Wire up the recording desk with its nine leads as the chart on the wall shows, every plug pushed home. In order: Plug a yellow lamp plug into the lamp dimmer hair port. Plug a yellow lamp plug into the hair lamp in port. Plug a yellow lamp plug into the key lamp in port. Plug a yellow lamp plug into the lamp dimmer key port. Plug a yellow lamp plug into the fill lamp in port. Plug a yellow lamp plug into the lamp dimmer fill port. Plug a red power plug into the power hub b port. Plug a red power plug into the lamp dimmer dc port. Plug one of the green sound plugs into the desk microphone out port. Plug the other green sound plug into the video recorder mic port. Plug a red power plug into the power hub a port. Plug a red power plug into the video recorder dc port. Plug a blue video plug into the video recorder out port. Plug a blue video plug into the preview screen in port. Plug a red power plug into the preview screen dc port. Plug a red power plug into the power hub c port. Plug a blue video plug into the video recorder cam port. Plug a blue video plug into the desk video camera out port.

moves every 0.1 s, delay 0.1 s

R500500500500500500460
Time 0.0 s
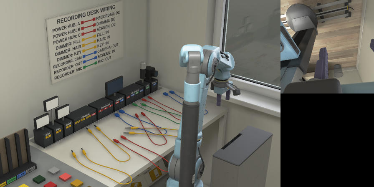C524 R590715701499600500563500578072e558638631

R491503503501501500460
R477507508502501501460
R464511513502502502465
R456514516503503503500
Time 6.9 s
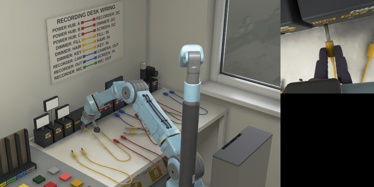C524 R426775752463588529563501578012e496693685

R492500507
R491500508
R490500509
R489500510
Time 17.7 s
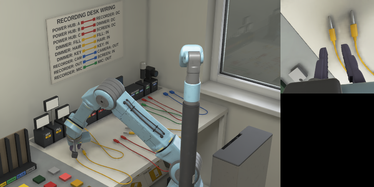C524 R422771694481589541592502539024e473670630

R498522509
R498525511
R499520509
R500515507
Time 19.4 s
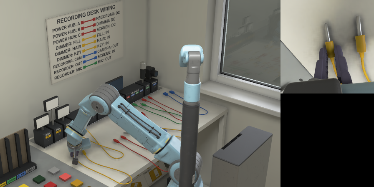C524 R421783699481589541592501539012e468679637

R490481505500496500500
R483483510500490500500
R478492513500484500500
R474496515499481500500
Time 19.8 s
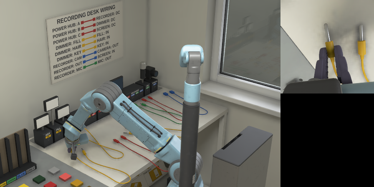C524 R417778701478589540589501546012e470677640

R472496515500481500500
R472497515500481501500
R474497514500482501500
R481497513500488501500
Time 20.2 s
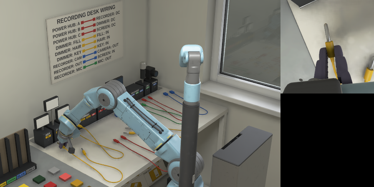C524 R405776708468589532572501569012e474682654

R486499509
R492500504500499500500
hold
hold
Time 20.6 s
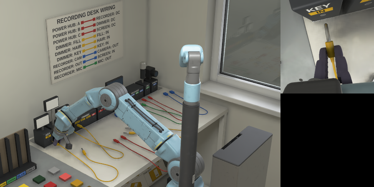C524 R398775712464589528564502577012e474687660

hold
R496499503500499500500
R493499506
R493500506
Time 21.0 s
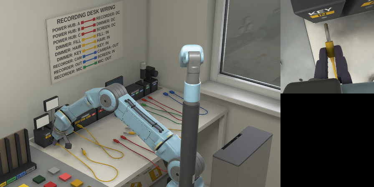C524 R397775713464589528563501577012e474687660

R494500505501500501500
R493500506
R491500507
R490500508
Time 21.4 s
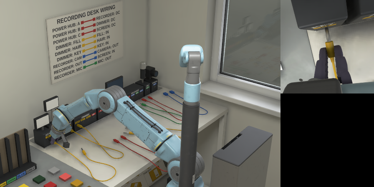C524 R394775715464589528563501578012e473691662

R490500508
R489500509
R489500510
R491500508
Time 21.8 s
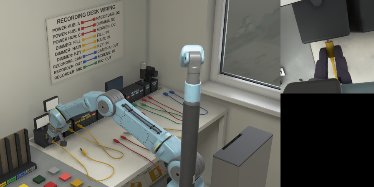C524 R391775718464589528563501577012e471696663

hold
R496500504
hold
hold
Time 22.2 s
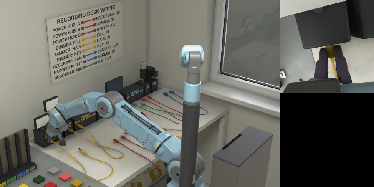C524 R390775718464589528564502577012e470698663

hold
R498500502
R500500501501500501510
R500500500501500501508
R500500500500500500500
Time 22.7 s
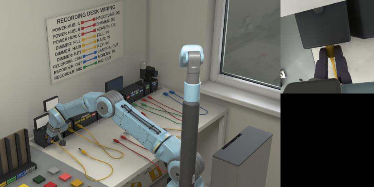C524 R390775718464589528564501577014e471697663

hold
hold
R501497498
R503492496500500500504
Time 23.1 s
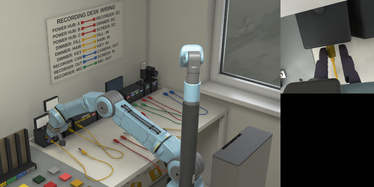C524 R390775718464589528563502577020e471697663

R506484493
R512480491e512475497
R525485488500503500500
R538493485500506500500
